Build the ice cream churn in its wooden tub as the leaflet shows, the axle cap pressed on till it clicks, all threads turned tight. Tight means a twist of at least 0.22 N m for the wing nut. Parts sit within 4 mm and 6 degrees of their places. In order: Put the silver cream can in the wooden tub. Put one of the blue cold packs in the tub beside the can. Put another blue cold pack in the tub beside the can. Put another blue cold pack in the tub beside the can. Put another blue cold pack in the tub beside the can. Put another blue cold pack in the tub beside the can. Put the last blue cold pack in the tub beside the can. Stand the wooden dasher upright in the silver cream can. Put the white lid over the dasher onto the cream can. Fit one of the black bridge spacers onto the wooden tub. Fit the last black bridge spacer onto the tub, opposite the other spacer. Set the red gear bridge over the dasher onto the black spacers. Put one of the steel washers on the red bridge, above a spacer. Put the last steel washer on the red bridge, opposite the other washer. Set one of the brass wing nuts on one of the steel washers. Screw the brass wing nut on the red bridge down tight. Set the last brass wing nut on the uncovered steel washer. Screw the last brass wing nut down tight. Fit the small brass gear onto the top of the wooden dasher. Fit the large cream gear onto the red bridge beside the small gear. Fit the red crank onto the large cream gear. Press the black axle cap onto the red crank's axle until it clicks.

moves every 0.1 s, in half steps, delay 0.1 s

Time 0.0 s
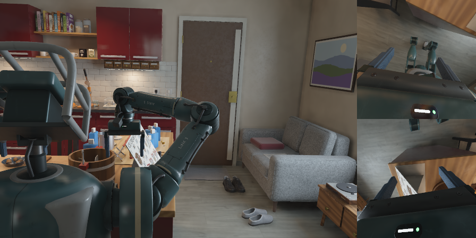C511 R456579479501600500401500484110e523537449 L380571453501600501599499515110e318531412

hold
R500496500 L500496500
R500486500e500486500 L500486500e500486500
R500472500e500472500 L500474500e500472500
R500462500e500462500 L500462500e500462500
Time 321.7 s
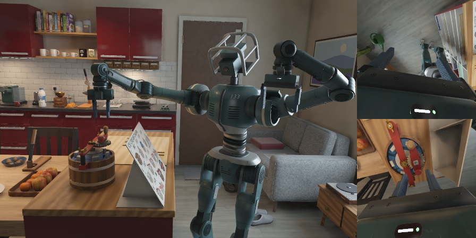C511 R414558553503600499600497503046e457531607 L596535494499600500422499562110e662515508

R500496500
hold
hold
B497502500
B488506500
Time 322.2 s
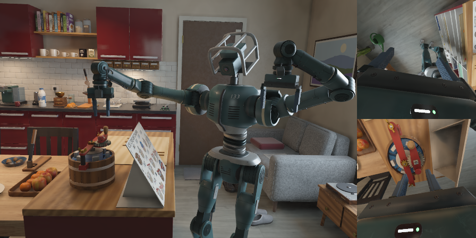C511 R414557553503600499600497503046e457530607 L596535494499600500422499562110e662515508

B480510500
B480510500
B489505500
B493496500
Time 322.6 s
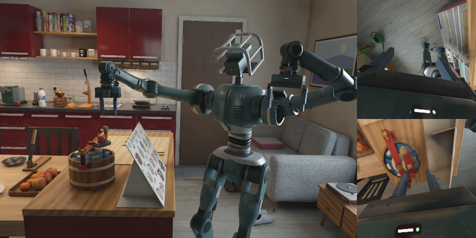C511 R423556557503600499600498503046e464530610 L605535498499600500422499562110e668515511

B487486500
B477478500
B470473500
B467471500
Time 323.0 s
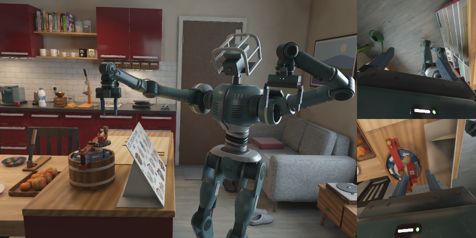C511 R421557566503600499600497503046e464530617 L603535507499600500422499562110e669515519

B467471500
B471474500
B478480500
B487489500
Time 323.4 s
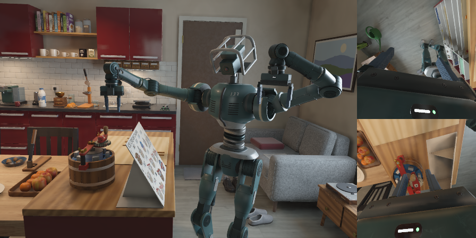C511 R420557586503600499600497503046e463530639 L602535527499600499422500562110e667515541

hold
B501498500
B502497500
hold
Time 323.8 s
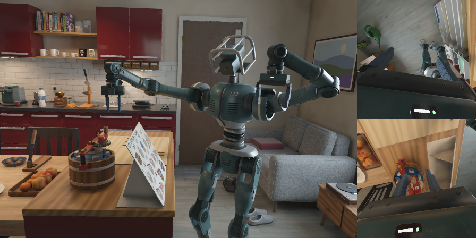C511 R420557586503600499600497503046e463530641 L602535527499600500422499562110e667515542

B500498500
hold
R501500497 B500498500
B501497500
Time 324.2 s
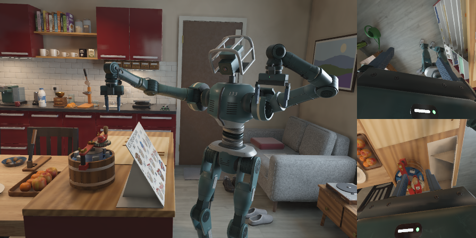C511 R419557587503600499600497503046e462530641 L601535528499600500422499562110e666515543

B501496500
B501496500
B501496500
B501495500
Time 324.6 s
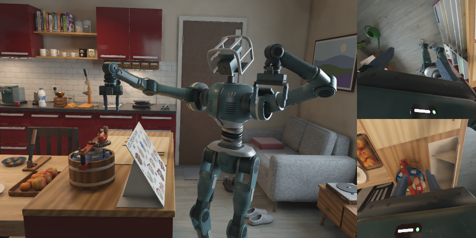C511 R417557588503600499600497503046e461530642 L599535529499600500422499562110e665515543

B501495500
B501495500
B502496500
B502496500
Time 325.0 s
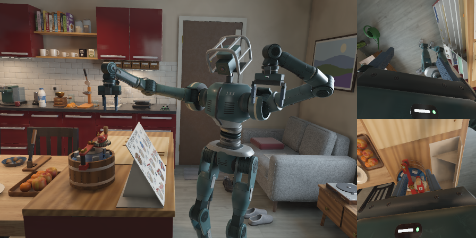C511 R415557589503600499600497503046e458530643 L597535530499600500422499562110e662515544

B501496500
B500497500
B500498500
B501499500
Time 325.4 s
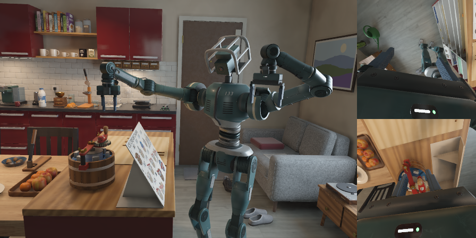C511 R414557590503600499600497503046e457530643 L596535531499600500422499562110e661515545

hold
hold
hold
hold
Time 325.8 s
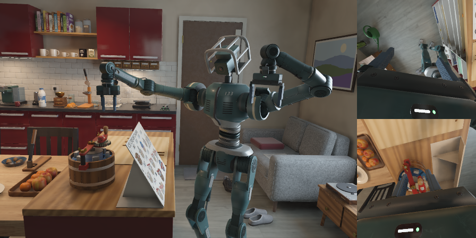C511 R413557589503600499600497503046e457530643 L595535530499600500422499562110e661515545

hold
hold
R492510521501494502496
R482522546503488505500
R470536569504482509500
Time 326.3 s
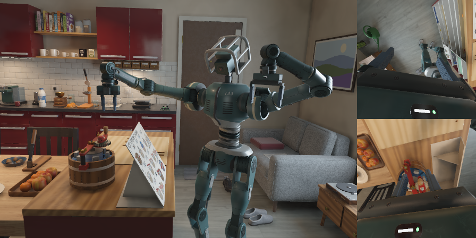C511 R412559592502600500600498506042e454533649 L596535530499600500422499562110e661515545

R463544586505476511500
R462546593505474511500
R462546593505474511500
R460546594507474510500
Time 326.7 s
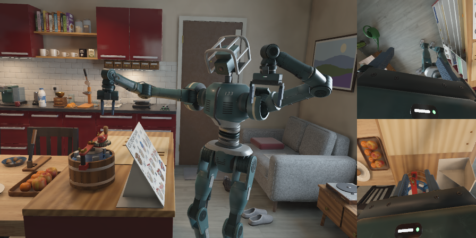C511 R405568611493600503597506523042e450540669 L595535530499600500422499562110e661515545

R461546596507474510500
R460546594508476512500
R460546594510476511500
R462546593511474508500
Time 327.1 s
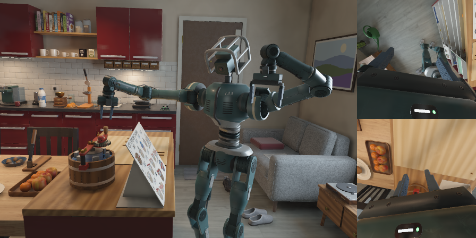C511 R397577629485599505591512540042e450544682 L595535530499600500422499562110e661515545

R462546593511474510500
R461546596510476511500
R461546596510476511500
R461546596511476510500
